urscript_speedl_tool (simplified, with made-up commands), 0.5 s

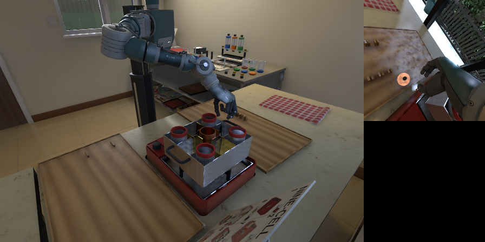R 170 388 716, -1 100 0, 93 1 -38, 28, tips 15 25 124, 24 69 126, 6 68 126, -10 40 66, -22 39 59. Base. Camera 1277, -1 50 86, 100 2 0

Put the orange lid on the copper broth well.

speedl(in_tool([0.042, 0.011, 0.133, 0.00, 0.00, 0.00]), a=5)
rq_move(187)
set_thumb([-0.001, 0.003, 0.000])
set_index([0.000, -0.003, -0.001])
set_middle([0.000, -0.001, -0.001])
set_ring([0.000, 0.000, 0.000])
set_little([0.000, 0.000, 0.000])
set_base([0.000, 0.000, 0.000])
